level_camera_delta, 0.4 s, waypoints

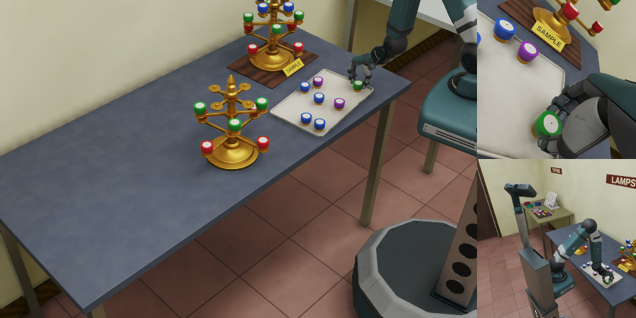R 422 1204 1780, 0 100 0, -57 0 82, 29, tips 15 25 124, 25 70 126, 6 68 125. Base. Camera 1240, 0 66 75, 100 0 0

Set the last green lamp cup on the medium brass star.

R498474499500500500485t502519495i498488497m500491497 B500500500
